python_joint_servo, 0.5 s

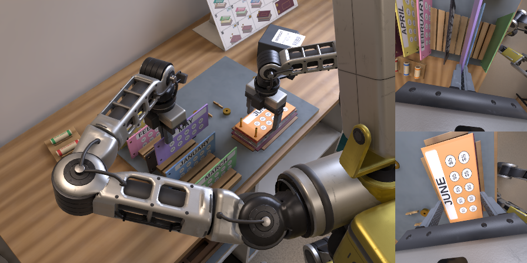R joints 87 15 -99 83 -92 80 -47, 465 -23 60, 0 0 -100, -90 -43 0, 85. L joints 122 63 -116 113 -76 88 -19, 395 287 195, 0 1 -100, -91 -42 0, 3. Torso joints 363. Base. Camera -220 398 956, 61 -19 -77, -35 -94 -5
right.servo_j([1.525, 0.256, -1.733, 1.448, -1.599, 1.395, -0.812])
right.gripper.move(0.085)
left.servo_j([2.134, 1.104, -2.022, 1.967, -1.325, 1.539, -0.331])
left.gripper.move(0.003)
torso.move(0.363)
base.move(0.000, 0.000, 0.000)

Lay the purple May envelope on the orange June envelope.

right.servo_j([1.524, 0.264, -1.728, 1.454, -1.594, 1.390, -0.816])
right.gripper.move(0.103)
left.gripper.move(0.000)
